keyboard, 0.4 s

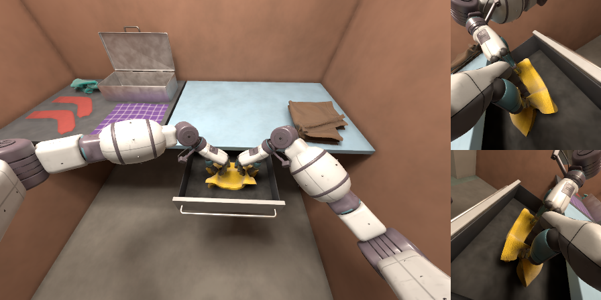R 101 612 393, -1 100 1, -100 -1 4, 3, tips 20 48 152, 25 73 154, 5 71 154. L -36 614 401, 0 100 0, -100 0 5, 0, tips 19 -49 152, 28 -71 155, 4 -70 154. Base. Head 3 49. Camera 1406, 0 75 66, 100 0 0

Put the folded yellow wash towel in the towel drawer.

R> d2 f9 w4 x3 L> f8 w3 x1
